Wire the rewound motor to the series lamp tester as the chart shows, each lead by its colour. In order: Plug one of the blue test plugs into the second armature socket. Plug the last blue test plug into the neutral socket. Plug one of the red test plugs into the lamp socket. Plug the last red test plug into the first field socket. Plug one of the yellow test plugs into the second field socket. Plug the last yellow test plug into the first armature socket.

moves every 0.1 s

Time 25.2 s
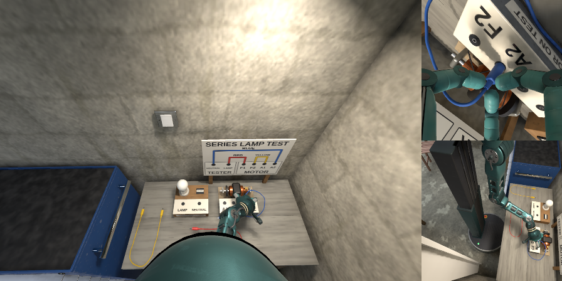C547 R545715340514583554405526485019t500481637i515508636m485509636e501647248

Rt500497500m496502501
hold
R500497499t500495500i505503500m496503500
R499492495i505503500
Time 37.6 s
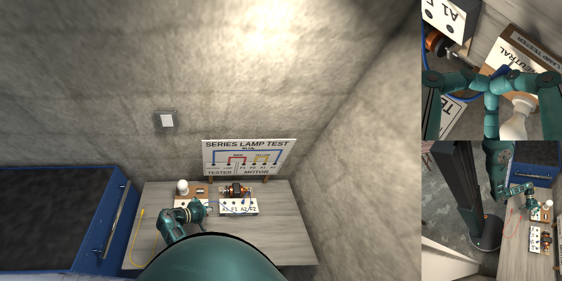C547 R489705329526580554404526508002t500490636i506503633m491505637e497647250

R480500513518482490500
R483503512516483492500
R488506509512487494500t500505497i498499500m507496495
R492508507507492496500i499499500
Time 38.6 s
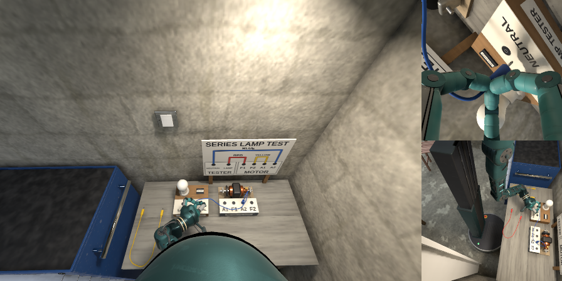C547 R482708335520562576408538493002t500490637i506503633m491505637e495647250

R503501504
R507503509500500499500
R508506511
R507507510
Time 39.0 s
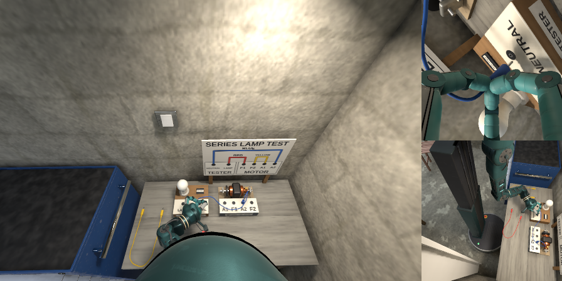C547 R484710338520562576408538493002t500490637i506503633m491505637e494647252

R504506506
R502505503
R500504501
R499503500
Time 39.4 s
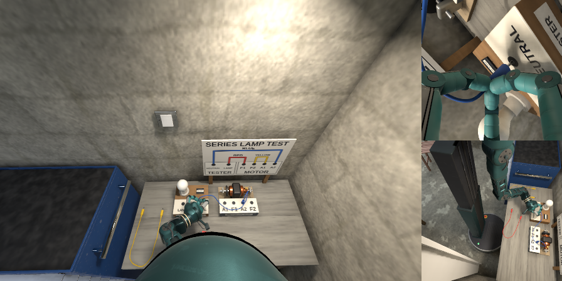C547 R485712340520562576408538493002t500490637i506503633m491505637e493646254

R499503500
R500504500
R501503500500499500500
Ri498499499m507496494
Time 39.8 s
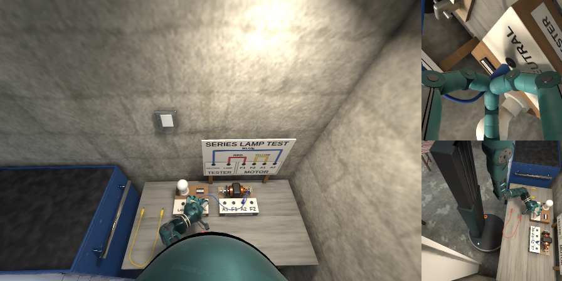C547 R485713340520562576408538493002t500490637i506503633m491505637e493646254

Rt500506496i497498499m508495494
Rt500507496i496498498
Rt500508495i495497497m511494492
R500503500495500501500t500512491i491495492m515491487
R500504500490500502500i490494492m516491486
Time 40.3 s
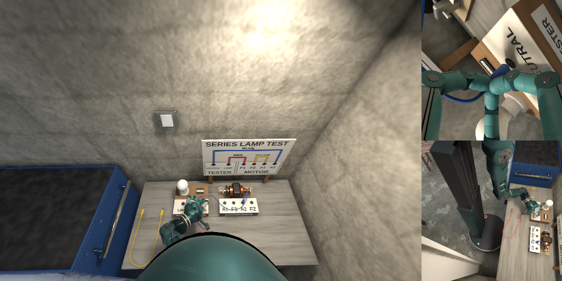C547 R485713340519563575408538491001t500490637i505503633m491505637e493646254

R500505499487501503500t500513491
R500506498486500503500
R500507498485500503500
R501509498485500503500
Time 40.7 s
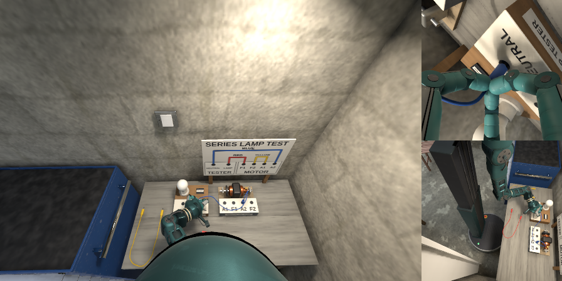C547 R484715340516577562406532486001t500490637i505503633m491505637e494646254

R500510498490500502500
R500510498
R501511497
R501510498
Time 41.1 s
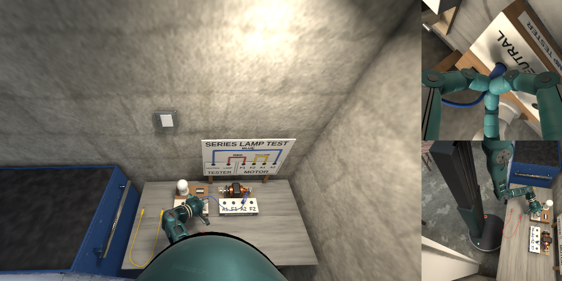C547 R484716340515581557406529484001t500490637i505503633m490506637e493646256

R501505498
R500499498t500513491
R500499499498500500500t500507493i496497495m511494490
Rt500496498i506503500m499500496
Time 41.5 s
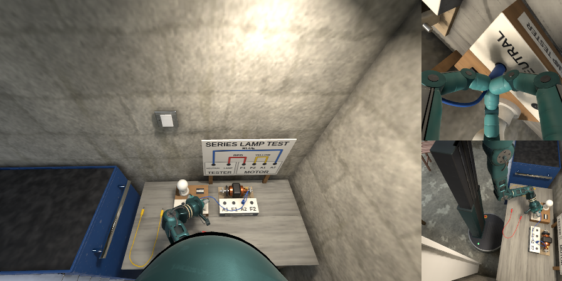C547 R485715339515582555406528483001t500490637i505503633m490505637e494646254

Rt500489499i513508503m491505499
Rt500488501i513508504m490506500
Rm491505502
Rt500497500m496502501
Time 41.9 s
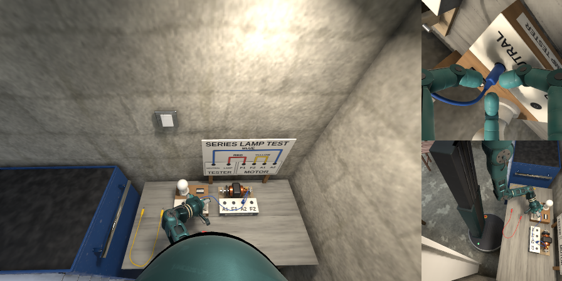C547 R485715339515582555406528483025t500478637i517510636m482511636e494646255

R500500500
R500497498
R499492495
R498485490500501501500
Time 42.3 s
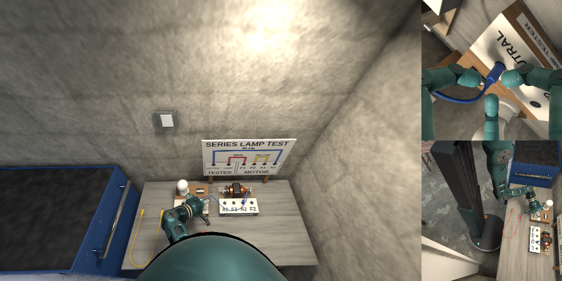C547 R484714338515582555406528483027t500477636i519511636m481511636e495646253

R498480486499502502500
R500478484498505505500
R502479483496510509500
R506484483493515514500
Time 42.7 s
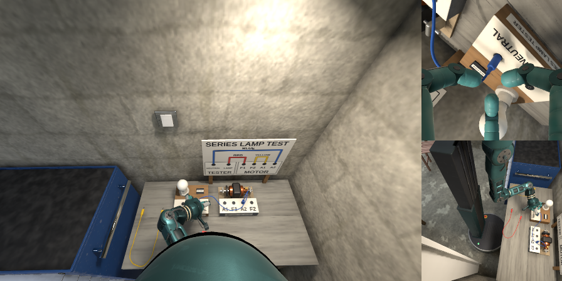C547 R484705332512585551403520490027t500477636i519511636m481511636e498647248

R510490483490520518500
R513497483488523521500
R515504482487524522500
R516510483487524522500
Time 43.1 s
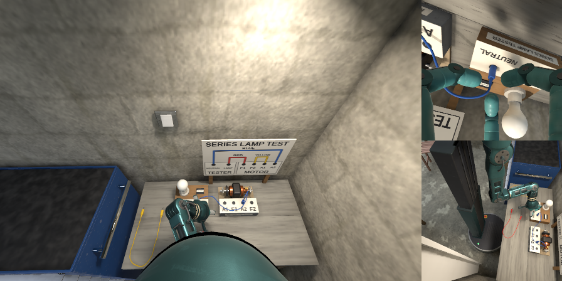C547 R489704323499594535402492520027t500477636i519511636m481511636e499647247

R516514483486524521500
R516517484486524521500
R516519484486524522500
R515520484486524522500
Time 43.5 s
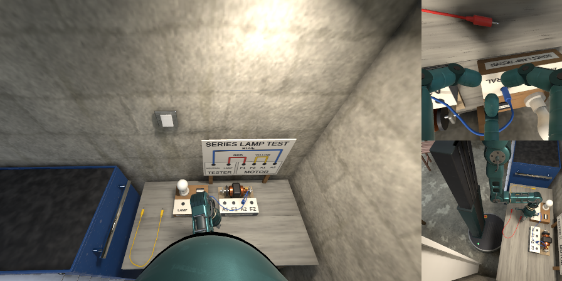C547 R495711316478595520423470556027t500477636i519511636m481511636e500647248

R515521484486524521500
R515523485486524521500
R514523487487523521500
R512522489488521519500
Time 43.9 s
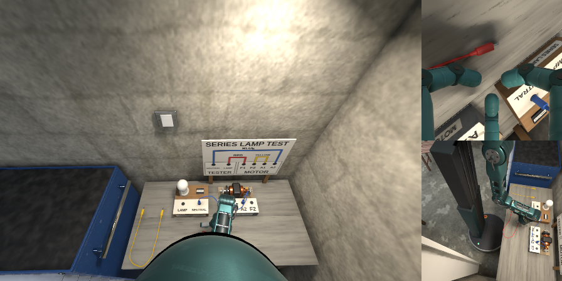C547 R500720309454587514458464584027t500477636i519511636m481511636e502646254

R510519491490518516500
R508514494492512511500
R505509497495507506500
R502504499498503503500
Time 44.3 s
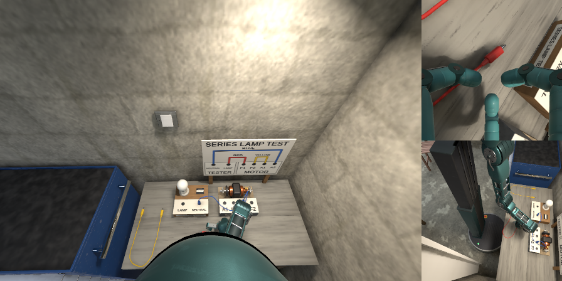C547 R503726307441579515482469593027t500477636i519511636m481511636e507645261

hold
R500500500
R500500500500500499500
hold
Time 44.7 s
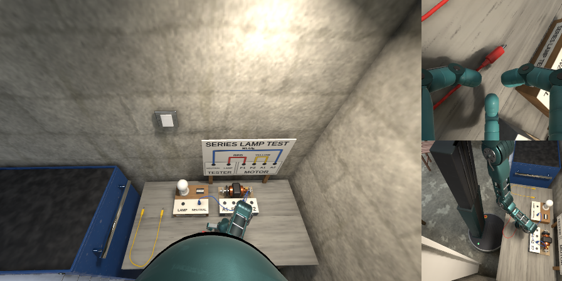C547 R503726307440579515483469594027t500477636i519511636m481511636e508645262

hold
R495501499
R489501498
R483503497
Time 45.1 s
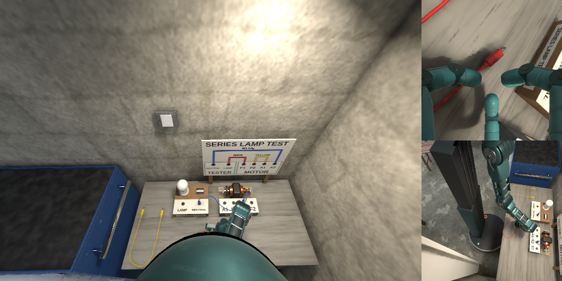C547 R501726306441579515483469594027t500477636i519511636m481511636e507645261

R481505497
R485507497
R492507498
R498510499
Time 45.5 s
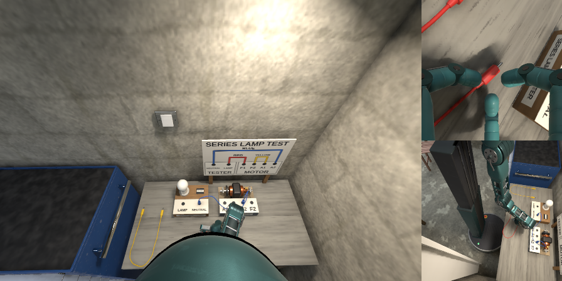C547 R495729305441579515483469594027t500477636i519511636m481511636e505646259

R500512501t500503500i498499500m502499500
R500511501t500505500i496498500m504498500
R500506500t500505500i496498500m504498500
R500503499t500504500i496497500m504498500
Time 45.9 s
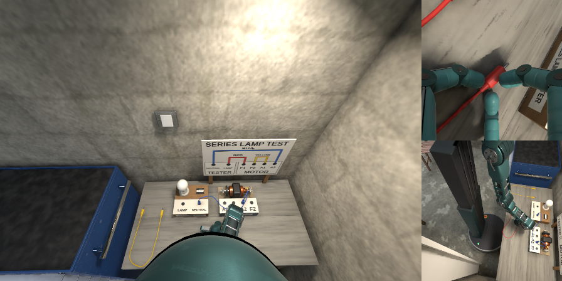C547 R495733305441579515483469594020t500482636i516509636m484509636e506645262

R500503499t500503500i496497500m504498500
R499504499t500503500i496497500m504498500
Rt500504501i496497500m504498501
R499504499499501501500i496497500m504498501
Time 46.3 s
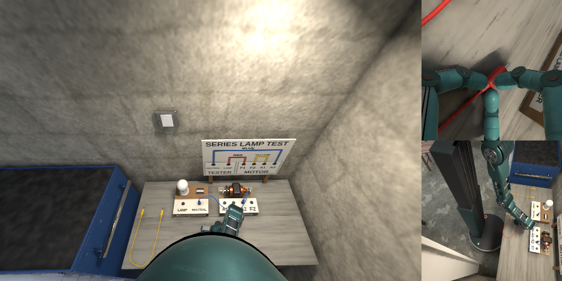C547 R495733306441579516483469594010t500486636i511506637m488507636e506645263

Rt500504501i495497500m504498501
Rt500499500i500500499m504498500
Rt500501498i497498498m502499498
Rt500504497i494497496m504498496
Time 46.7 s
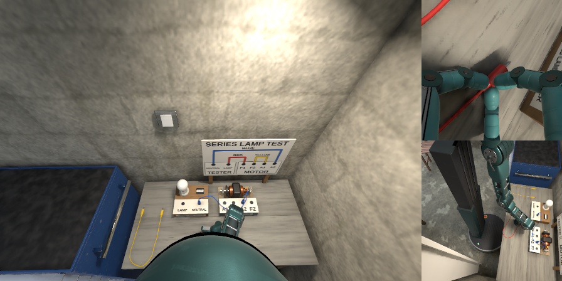C547 R495733306441579516484469594007t500487637i511506637m491505637e506645263

Rt500504498
R498500498
R498497499t500504497m505497496
R499490499
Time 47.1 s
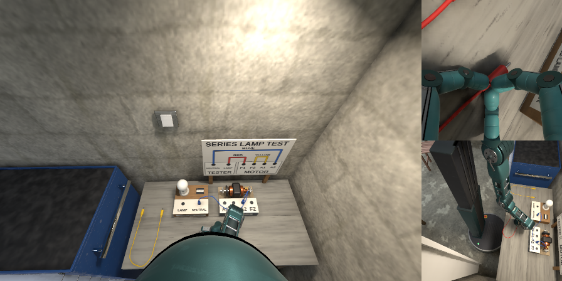C547 R495733305441579516484470594005t500487637i507504634m490506636e506645262

R500484500t500505497i499499500
R500481500t500503498i499499499m504498497
R500481500t500504498i498499499m505497497
R499486499
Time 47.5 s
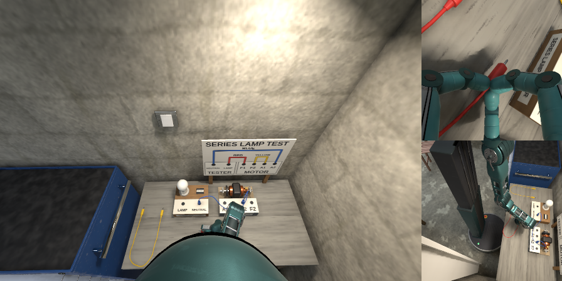C547 R495726305441579515484470594003t500488636i506503634m491505636e504646258

R500491500
Rt500504498i498499499m506497496
hold
hold
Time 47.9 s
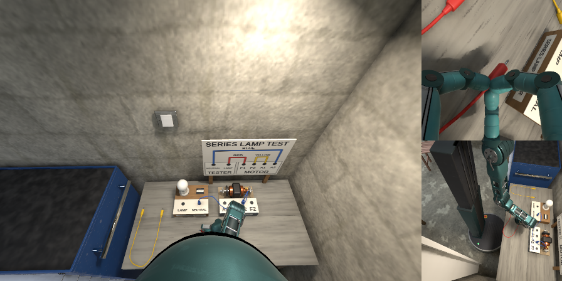C547 R495723305441579515484470594002t500489636i505503634m491505636e504646256

hold
R497498501502498498500
R494497503503495495500
R490495504505491490500
